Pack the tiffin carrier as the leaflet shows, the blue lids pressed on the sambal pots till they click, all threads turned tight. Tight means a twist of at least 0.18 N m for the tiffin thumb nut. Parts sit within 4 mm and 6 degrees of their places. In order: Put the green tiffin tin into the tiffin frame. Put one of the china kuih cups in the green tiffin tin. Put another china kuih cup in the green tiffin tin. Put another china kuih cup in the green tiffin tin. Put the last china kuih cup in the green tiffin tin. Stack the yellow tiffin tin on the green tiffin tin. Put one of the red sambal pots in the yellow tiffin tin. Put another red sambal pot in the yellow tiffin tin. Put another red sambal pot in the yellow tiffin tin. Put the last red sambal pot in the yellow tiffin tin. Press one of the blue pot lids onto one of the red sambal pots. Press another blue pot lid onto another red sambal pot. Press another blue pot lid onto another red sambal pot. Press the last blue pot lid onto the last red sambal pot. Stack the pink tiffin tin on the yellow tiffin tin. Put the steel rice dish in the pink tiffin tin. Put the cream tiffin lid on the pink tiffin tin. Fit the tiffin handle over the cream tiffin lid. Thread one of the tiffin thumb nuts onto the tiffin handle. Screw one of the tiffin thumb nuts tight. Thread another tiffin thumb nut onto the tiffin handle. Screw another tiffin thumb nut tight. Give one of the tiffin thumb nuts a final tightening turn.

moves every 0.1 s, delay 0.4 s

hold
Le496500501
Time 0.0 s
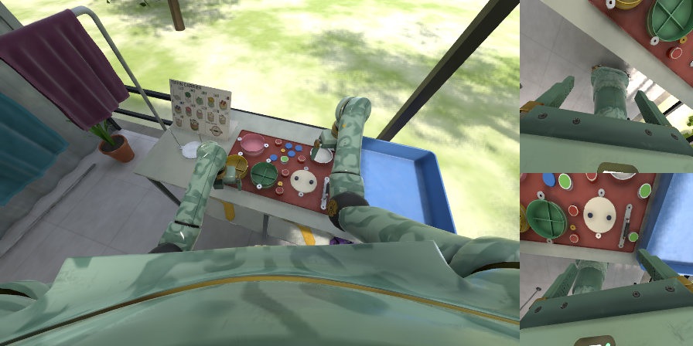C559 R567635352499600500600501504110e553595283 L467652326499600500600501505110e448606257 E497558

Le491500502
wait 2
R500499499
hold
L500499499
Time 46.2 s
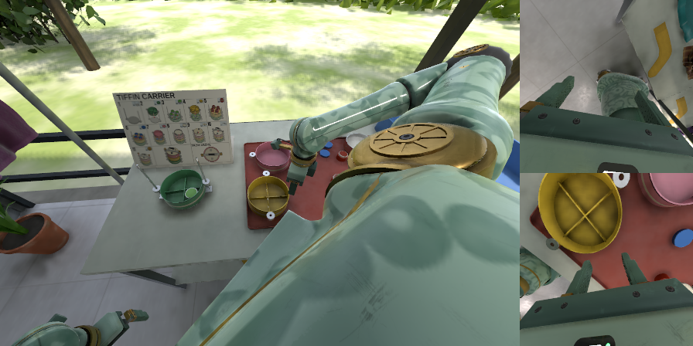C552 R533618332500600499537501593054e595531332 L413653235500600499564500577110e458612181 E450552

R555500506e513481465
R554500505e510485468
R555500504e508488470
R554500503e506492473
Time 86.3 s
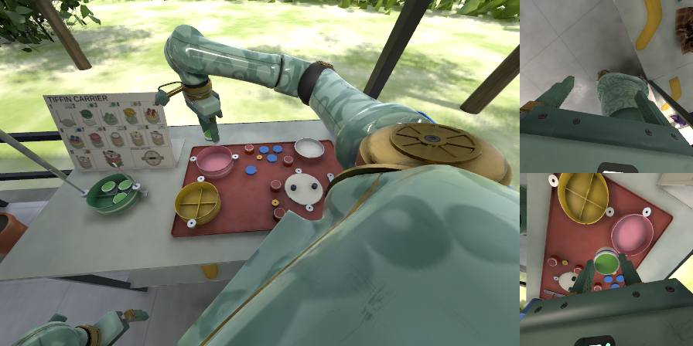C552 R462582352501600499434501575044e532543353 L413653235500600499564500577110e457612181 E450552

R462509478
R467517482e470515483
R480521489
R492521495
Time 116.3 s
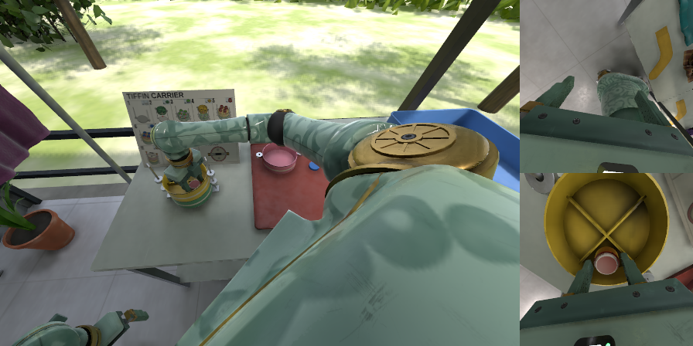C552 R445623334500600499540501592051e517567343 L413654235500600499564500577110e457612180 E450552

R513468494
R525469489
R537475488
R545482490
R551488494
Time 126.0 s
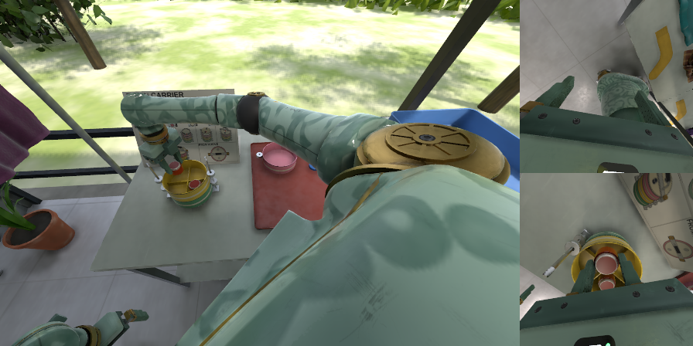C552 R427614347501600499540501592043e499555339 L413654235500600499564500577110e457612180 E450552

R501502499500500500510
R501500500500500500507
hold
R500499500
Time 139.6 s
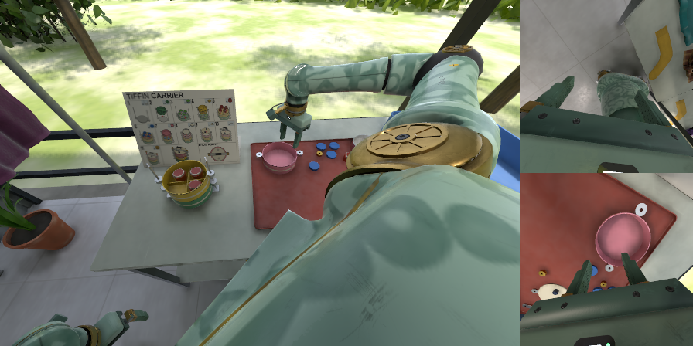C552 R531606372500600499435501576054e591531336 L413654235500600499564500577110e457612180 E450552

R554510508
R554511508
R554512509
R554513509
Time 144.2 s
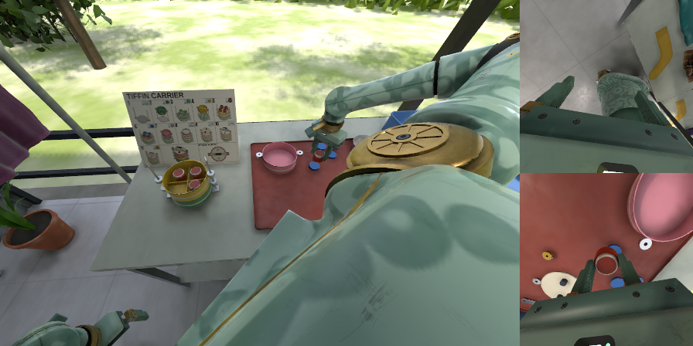C552 R555616364500600499435501576043e601523324 L413654235500600499564500577110e457612180 E450552

R449489480
R448489480
R448489480
R447489481
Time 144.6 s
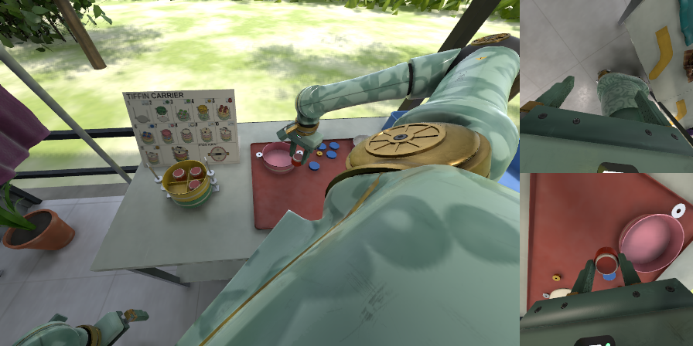C552 R533612355500600499434501576043e595528332 L413654235500600499564500577110e457612180 E450552

R448489482e452522522
R447489482e447517520
R447489483
R446489483
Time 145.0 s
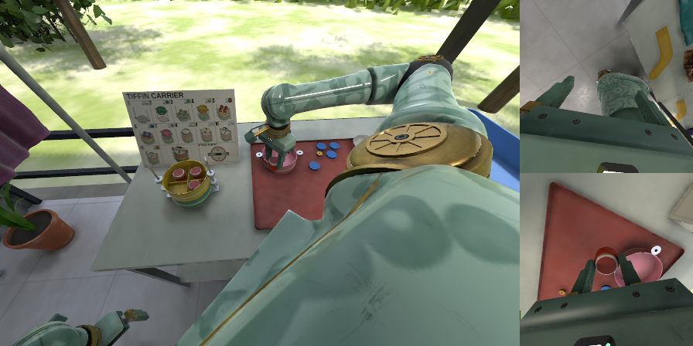C552 R511607347501600499434501575043e582539343 L413654235500600499564500577110e457612180 E450552

R447490484
R446490485
R446491486
R445493488
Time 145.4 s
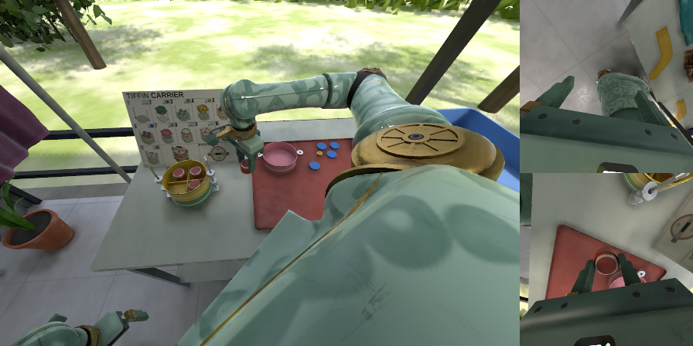C552 R488602339501600499434502575043e559547351 L413653235500600499564500577110e457612180 E450552

R446497490
R446502493
R448508497
R453516501
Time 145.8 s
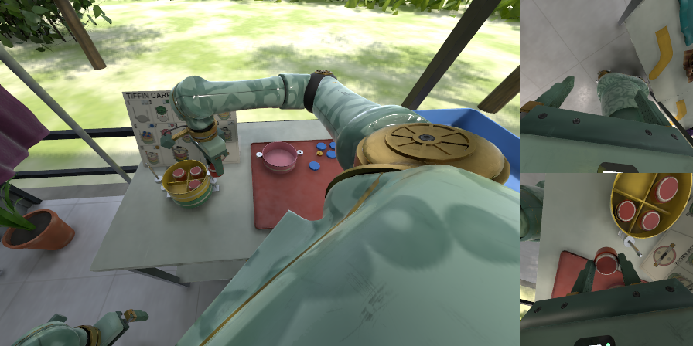C552 R465598333501600499434502575043e534548353 L413653235500600499564500577110e457612180 E450552

R462522505
R476523505
R489521503
R497513502
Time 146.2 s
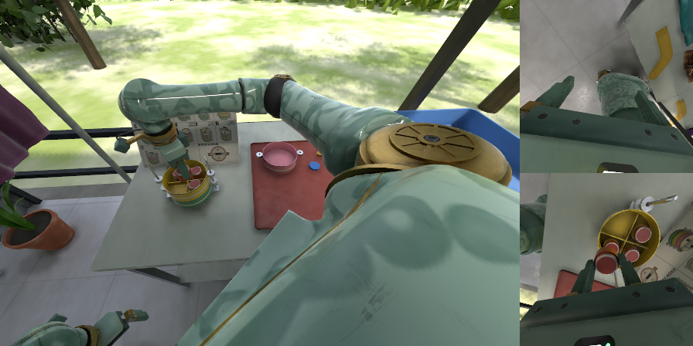C552 R442599330502600499434502575043e511549347 L413653235500600499564500577110e457612180 E450552

hold
hold
hold
R501504501
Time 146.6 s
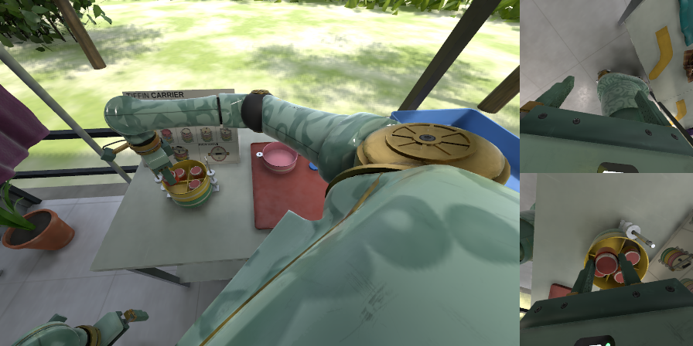C552 R430608331501600499434502575043e501554341 L413653235500600499564500577110e458612180 E450552

R501509501
R501512501500501500500
R501514500
R501518500
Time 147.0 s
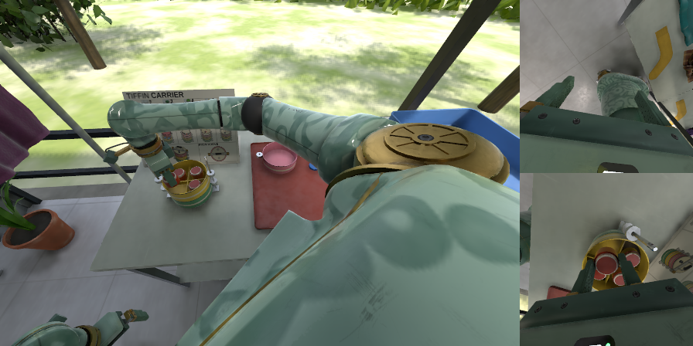C552 R430609331501600499434501575043e501555341 L413653235500600499564500577110e457612180 E450552

R500521500
R500519500
R500513499
R501507500
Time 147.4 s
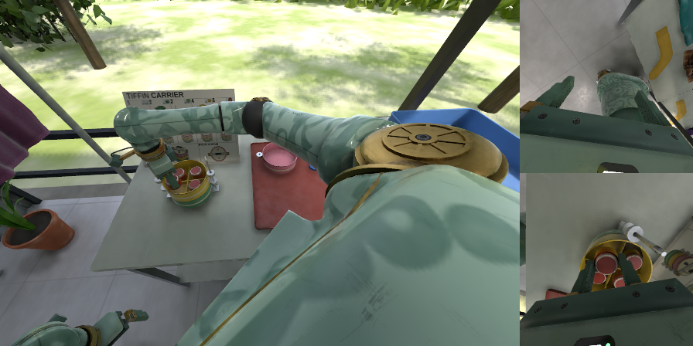C552 R430614331501600499435501576043e502558340 L413653235500600499564500577110e457612180 E450552

R501502500500500500507
hold
hold
hold
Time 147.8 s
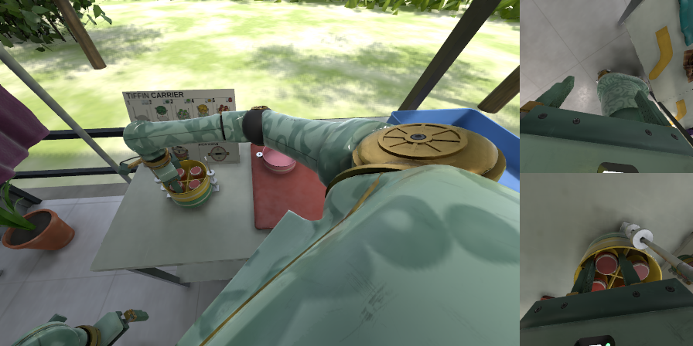C552 R430622331501600499435501576043e502562338 L413653235500600499564500577110e457612180 E450552

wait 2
R500487499
R501475500
R509470503500503500500
R520471507500507500500
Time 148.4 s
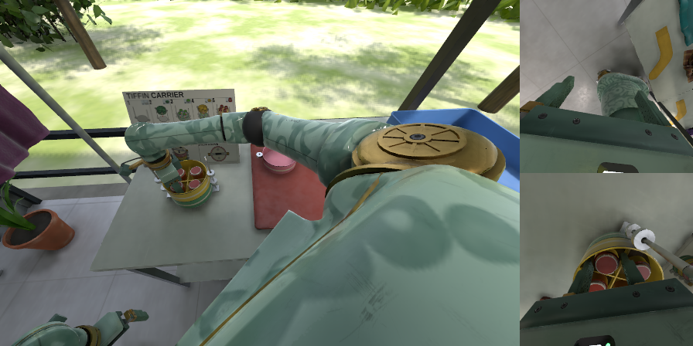C552 R430623332501600499435502576050e502562338 L413653235500600499564500577110e457612180 E450552

R533475513500513500500
R543480517500516500500
R549486518500517500500
R551492518499516499500
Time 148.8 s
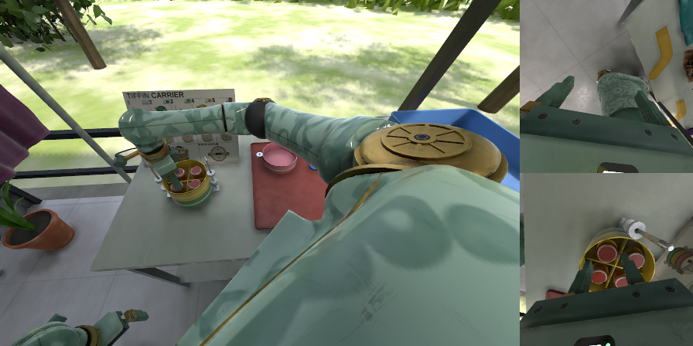C552 R433613332501600499437501578050e503558341 L413653235500600499564500577110e458612181 E450552

R553496518499514499500
R553499518499512499505
R552501517500510500500
R552503517500509500500
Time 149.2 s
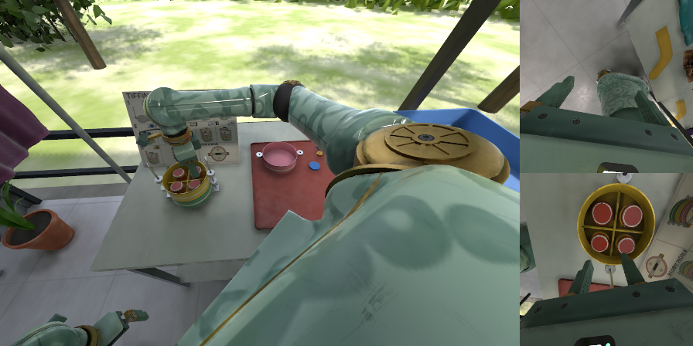C552 R451605339500600500456500590050e520552349 L413653235500600499564500577110e457612180 E450552

R552504517500509499500
R552505516500508499500
R552506516500508499500
R552506516500507500500
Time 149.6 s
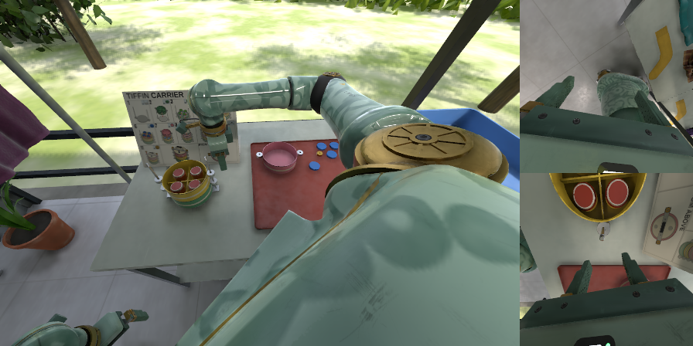C552 R473605347499600499472500596055e542549353 L413653235500600499564500577110e457612180 E450552

R552507516499507500500
R552508516500508499500
R552509516500508499500
R551509515500508500500
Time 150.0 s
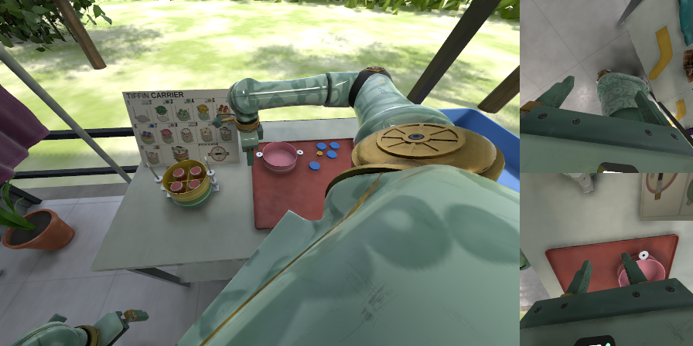C552 R495608354500600499484501599055e564545350 L413653235500600499564500577110e457612180 E450552

R551510515500509500500
R551512515500510500500
R550514516500512500500
R549517515500513499500
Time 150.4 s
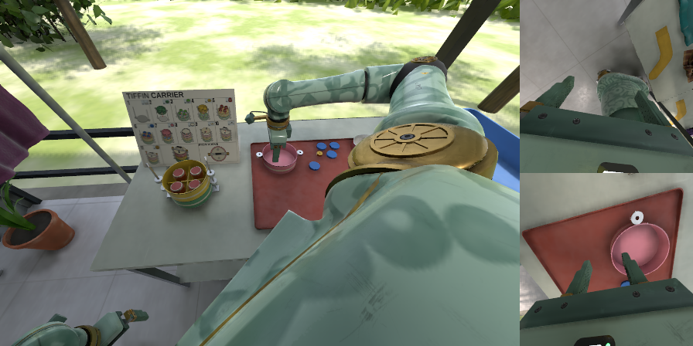C552 R517611361500600499495501600055e582538342 L413653235500600499564500577110e457612180 E450552

R547521513500515499500
R544525512500517500500
R539526511500516500500
R531525509500513500500
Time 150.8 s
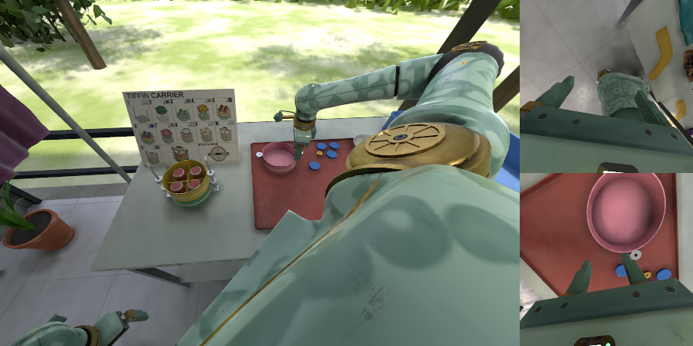C552 R539617368500600499512501599055e593530334 L413653235500600499564500577110e457612180 E450552

R519523505501508500500
R508521502
R501512500
R500503500500500500500
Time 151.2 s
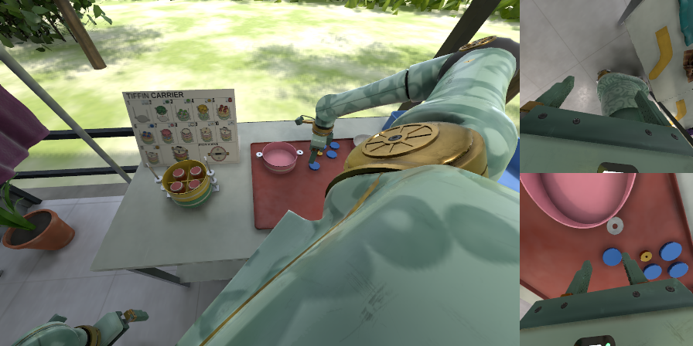C552 R556628373500600499534501594055e596528331 L413653235500600499564500577110e457612180 E450552

hold
hold
hold
hold
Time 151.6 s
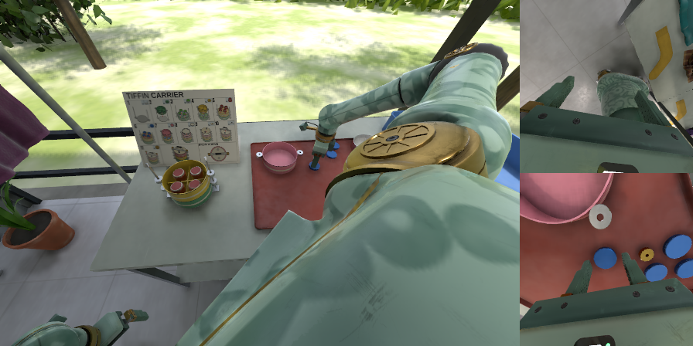C552 R560635374500600499539501592055e594530333 L413653235500600499564500577110e457612180 E450552

R502506497
R503513495500501500500
R502515496
R501513499
R500508500
hold
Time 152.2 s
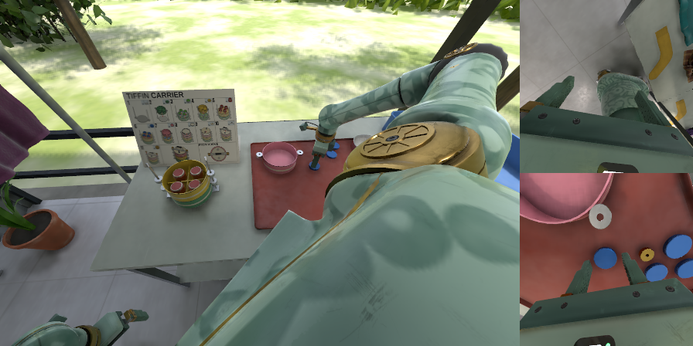C552 R560636373500600499539501592055e594530333 L413653235500600499564500577110e457612180 E450552

hold
R501499500500500500481
hold
hold
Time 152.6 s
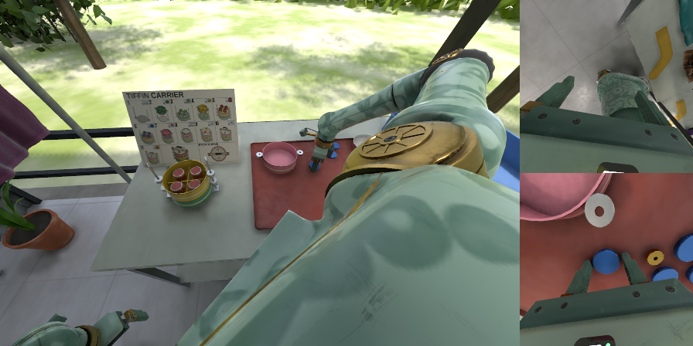C552 R561641373500600499540501592055e592533335 L413653235500600499564500577110e457612180 E450552

hold
hold
hold
R498490499
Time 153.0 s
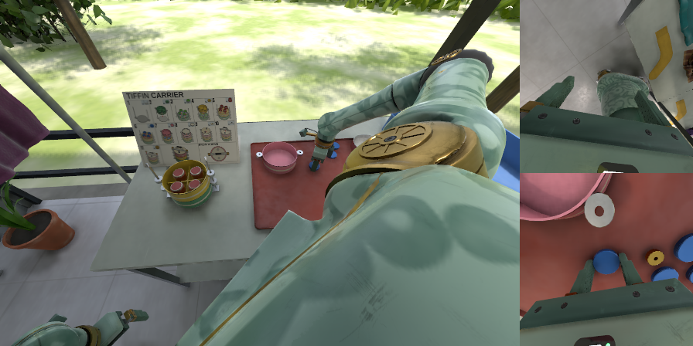C552 R561641373500600499540501592045e592533335 L413653235500600499564500577110e457612180 E450552

R495479497
R485472491
R474469486
R464469483
R458472480
R455475478
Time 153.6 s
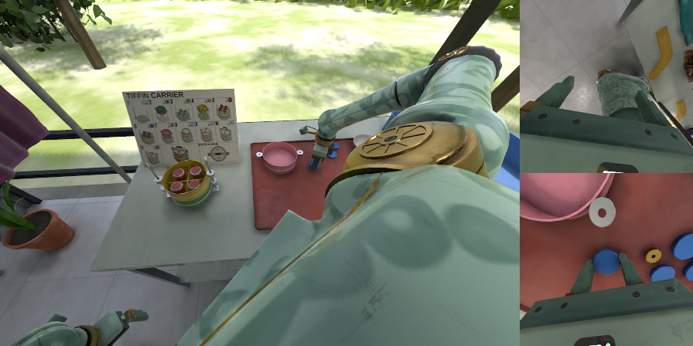C552 R560637372500600499540501592045e594530333 L413653235500600499564500577110e457612180 E450552

R453479478
R452482478
R451483478
R451483478
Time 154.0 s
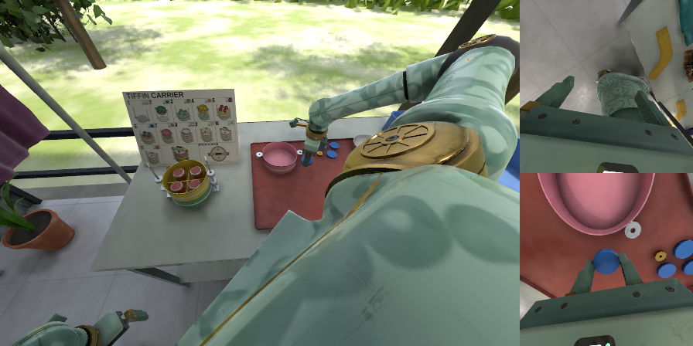C552 R546624365500600500540501592045e595527332 L413653235500600499564500577110e457612180 E450552

R451484477
R451485477e467522520
R451486477
R450486478
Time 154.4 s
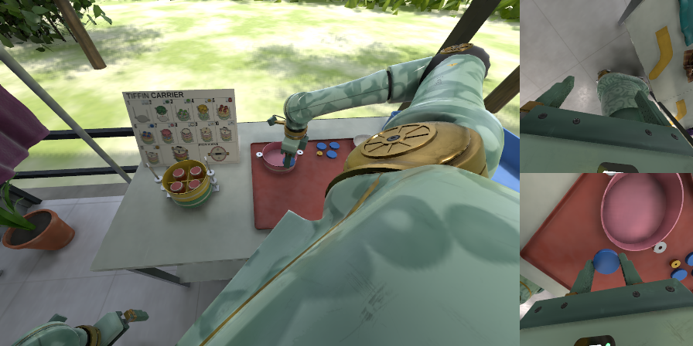C552 R526616356500600499540501592045e590533337 L413653235500600499564500577110e457612180 E450552

R450488478
R450488479
R450488479
R450489480
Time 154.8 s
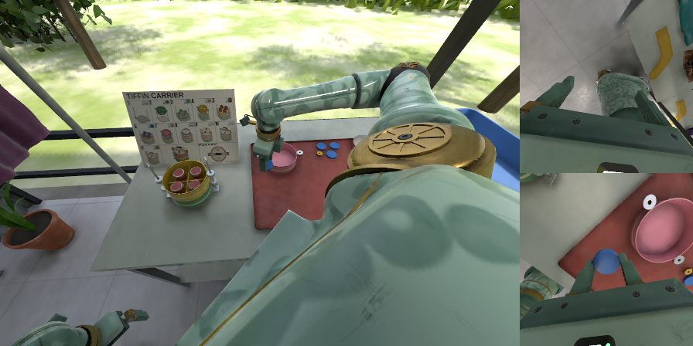C552 R504610346500600499539501592045e576542346 L413654235500600499564500577110e457612180 E450552

R448490481
R447492484499500501500
R448495488
R453500495
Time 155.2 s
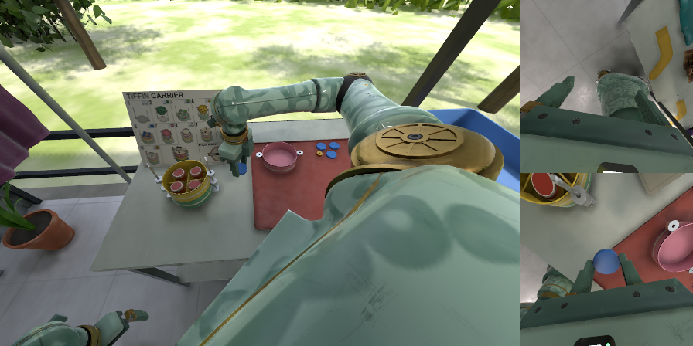C552 R483604337501600499539501592045e554549352 L413654235500600499564500577110e457612180 E450552

R458507503
R464515511
R470521514
R482523511
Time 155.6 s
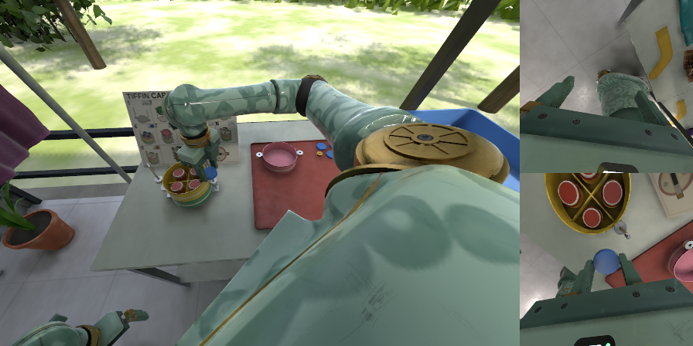C552 R460601330501600498539501592045e530550352 L413654235500600499564500577110e457612180 E450552

R493522505
R499514502
R501505501
hold
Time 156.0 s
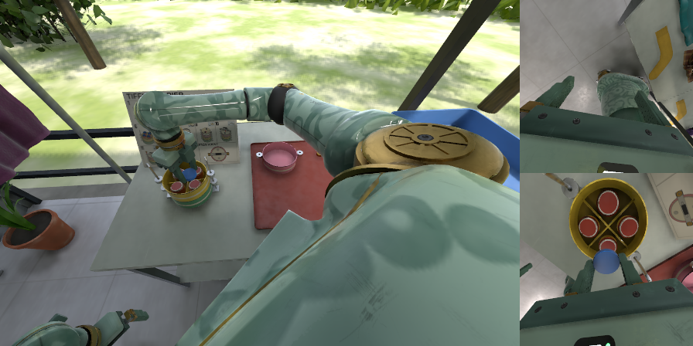C552 R444607333501600498539502592045e515554347 L413654235500600499564500577110e457612180 E450552

hold
R506504498
R511508497501501499500
R509510498
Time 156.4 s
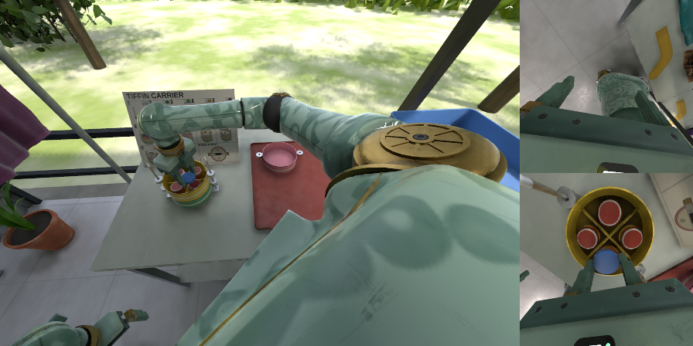C552 R442613335500600498539502592045e514558346 L413654235500600499564500577110e457612180 E450552

R504509499500500500500
R501508500
R500507500
R500506500
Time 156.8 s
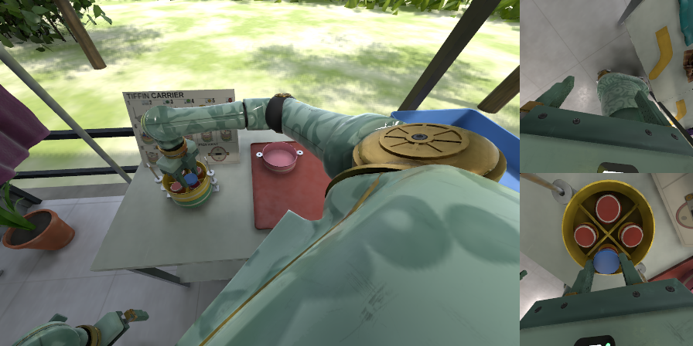C552 R444615334500600499540501592045e516558346 L413654235500600499564500577110e457612180 E450552

R500505500
R500504500
R501504500
R501507500
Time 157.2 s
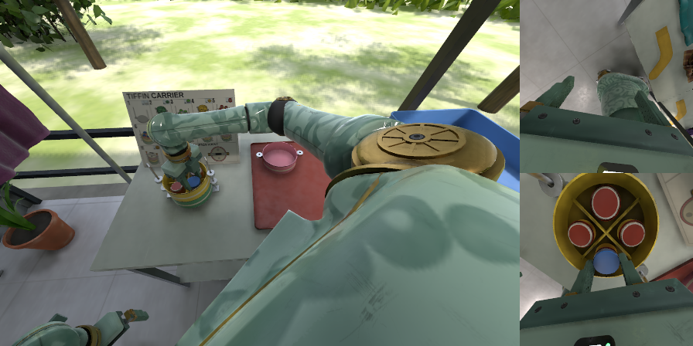C552 R445618334500600499540501592045e517561346 L413654235500600499564500577110e457612180 E450552

R500507500
R500508500
R501510499
R501512499
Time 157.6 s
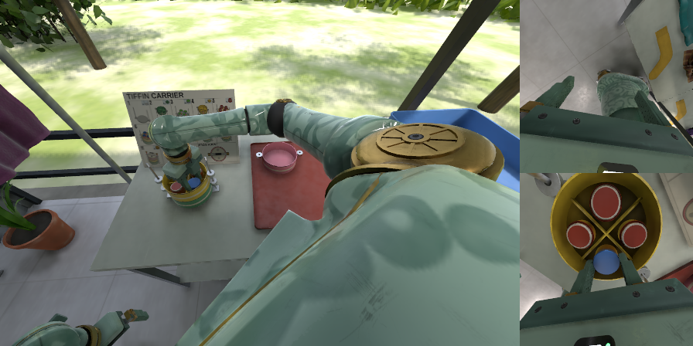C552 R445620334500600499540501592045e517562346 L413654235500600499564500577110e457612180 E450552

R500514500
hold
R501513500
hold
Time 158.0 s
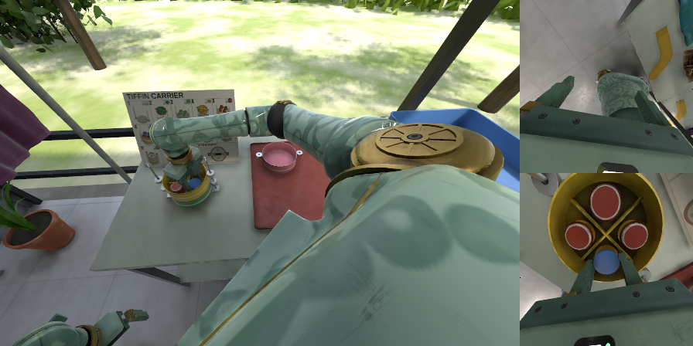C552 R445621334500600499540501592045e516562346 L413654235500600499564500577110e457612181 E450552

hold
R501505500
R501501500499500499510
R501500500499500499505
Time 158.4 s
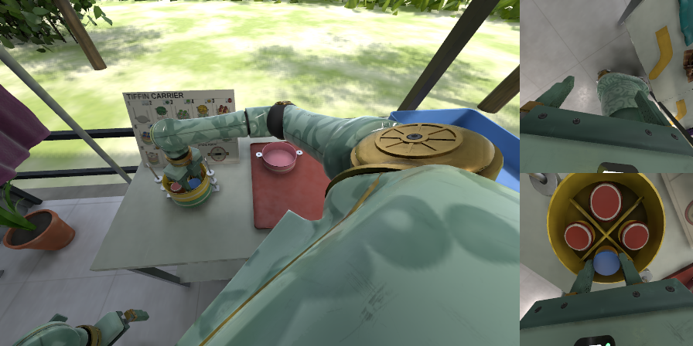C552 R444622335500600499540501592045e516563346 L413654235500600499564500577110e457612181 E450552

hold
hold
R500496499
R500485500
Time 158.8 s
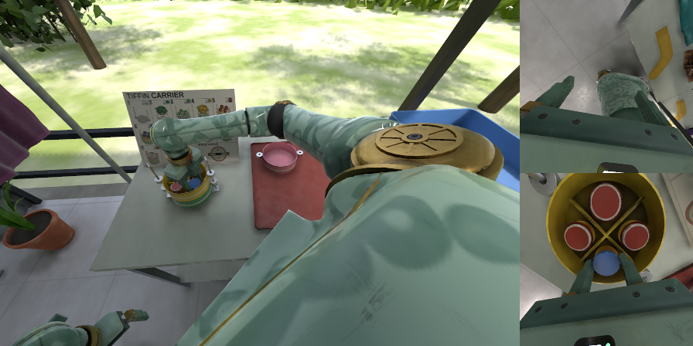C552 R445622334500600499540501592055e517562345 L413654235500600499564500577110e457612180 E450552

R500471500
R500457500
R501449500
R507449502
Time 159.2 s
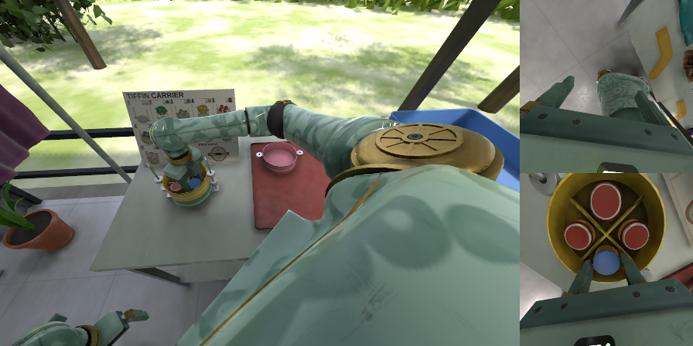C552 R445621334501600498540501592050e517562345 L413654235500600499564500577110e457612180 E450552

R515456505
R528468510
R540478515e538490510
R549490518
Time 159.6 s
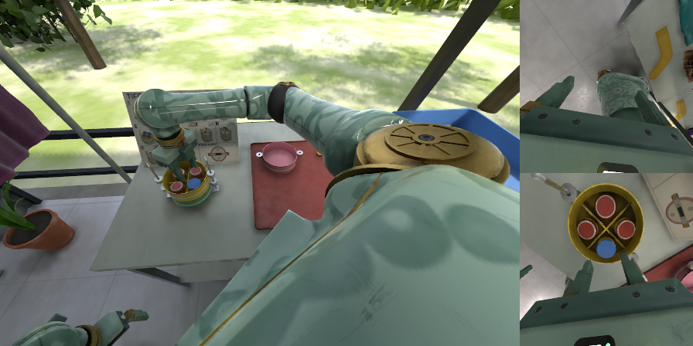C552 R445602334500600499540501592050e516552348 L413654235500600499564500577110e457612180 E450552

R553499520
R554506520
R553509520
R553511521
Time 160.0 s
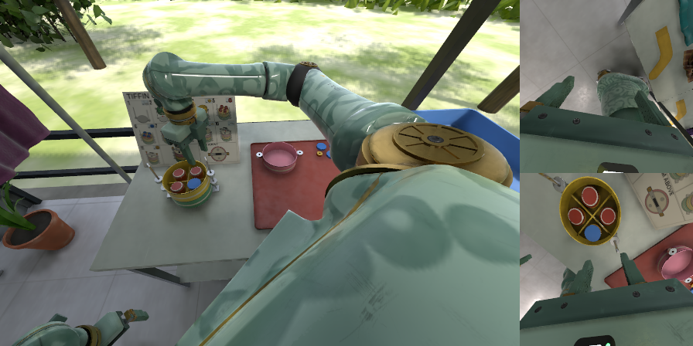C552 R458590339500600499540501592050e527544353 L413654235500600499564500577110e457612180 E450552

R552512520
R553512520
R552511520500500499505
R552511521
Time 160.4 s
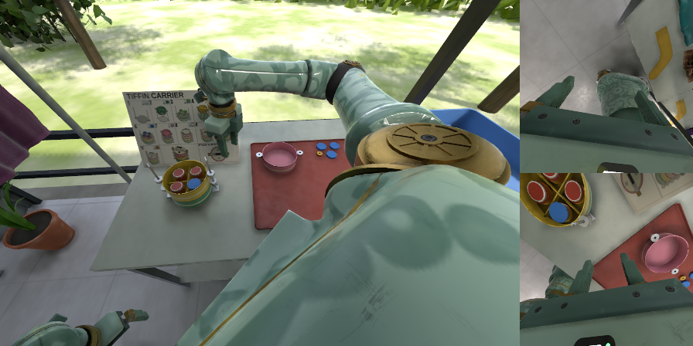C552 R481592348500600499540501592050e550543353 L413654235500600499564500577110e457612180 E450552

R552511520
R552510520
R552510520
R552511520
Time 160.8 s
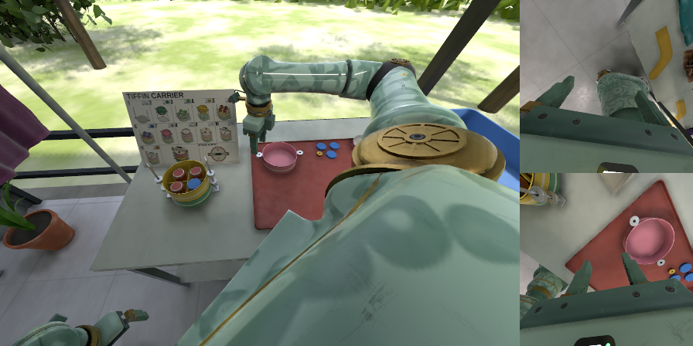C552 R503597357500600498540502592055e572541347 L413654235500600499564500577110e457612180 E450552

R551511521
R552511521
R551511520e515490484
R550512520e512496487
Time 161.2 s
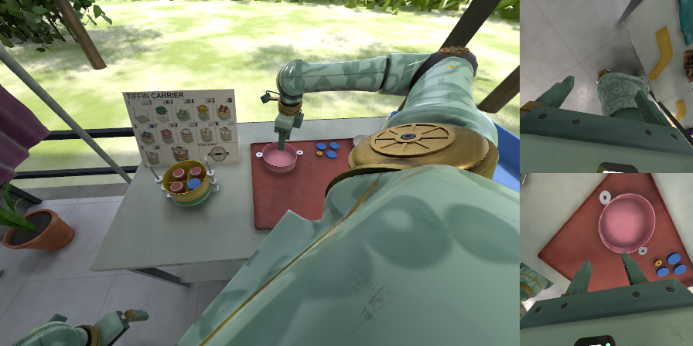C552 R525602366500600498540502592055e588533338 L413654235500600499564500577110e457612180 E450552

R550514520501499499500
R550516520
R549519519
R546524519500500500500
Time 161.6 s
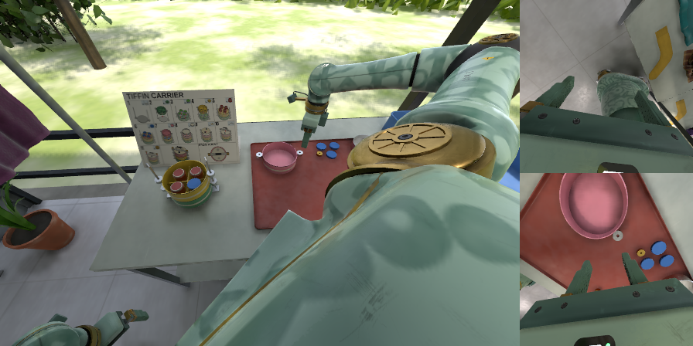C552 R547607374500600498540502592055e597527330 L413654235500600499564500577110e457612180 E450552

R542529517
R537533515
R529535512
R518531508
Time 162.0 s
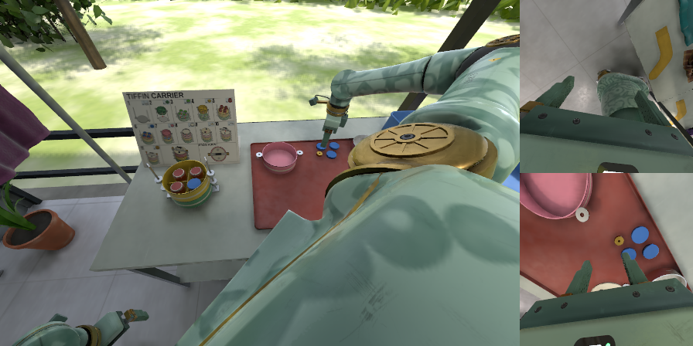C552 R568615383500600499540501592055e599526327 L413654235500600499564500577110e457612180 E450552

R507525503
R501514500
hold
hold
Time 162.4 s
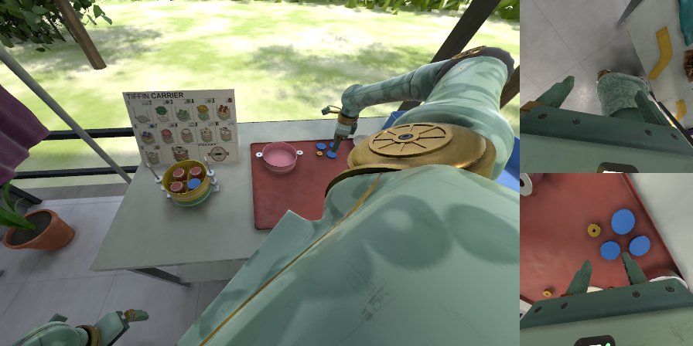C552 R583629389500600498540501592055e596531331 L413654235500600499564500577110e457612180 E450552

R499500500
R499502500
R499508501
R498515501500500501500
R498517501
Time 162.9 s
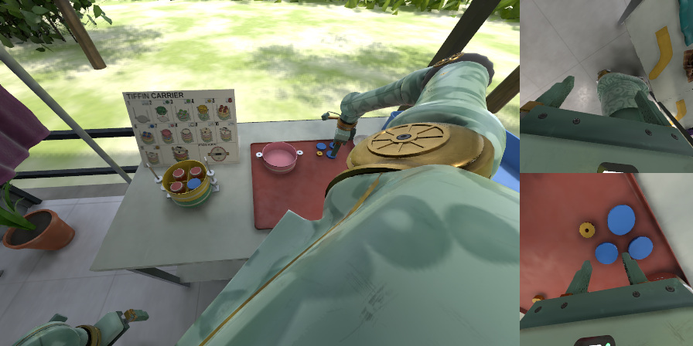C552 R584634390500600499540501592055e593534334 L413654235500600499564500577110e457612180 E450552

R499515500
R500508500
hold
hold
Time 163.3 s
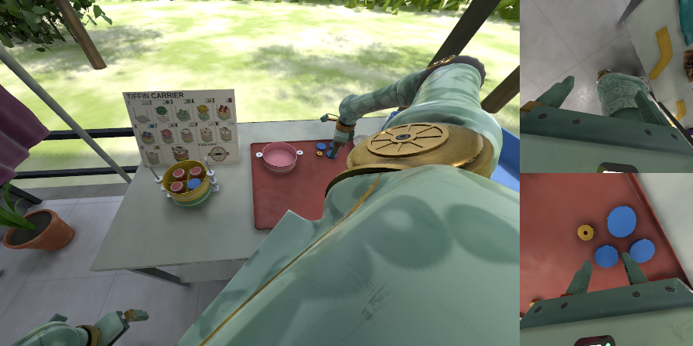C552 R584638390500600499540501592055e591536336 L413654235500600499564500577110e457612180 E450552

R500500499500500500481
hold
hold
hold
